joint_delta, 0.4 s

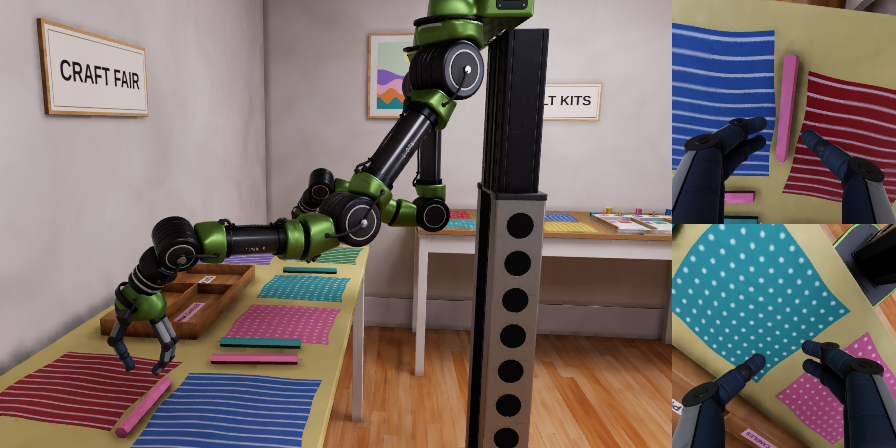R joints -14 -9 121 -32 -86 -131, 437 -189 924, 0 -1 -100, -77 64 0, 39, tips 0 -29 145, 12 28 146, -12 28 146. L joints 33 33 61 25 -61 139, 640 530 894, 0 0 -100, 100 -4 0, 37, tips 0 28 146, 12 -27 146, -12 -27 146. Torso joints 689. Base. Camera 232 1443 1326, 7 -98 -18, -100 -7 1

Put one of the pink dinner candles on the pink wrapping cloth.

R500500498500502501501t500499500i500501501m500501501 L495502451509545482501t500500500i500500500m500500500
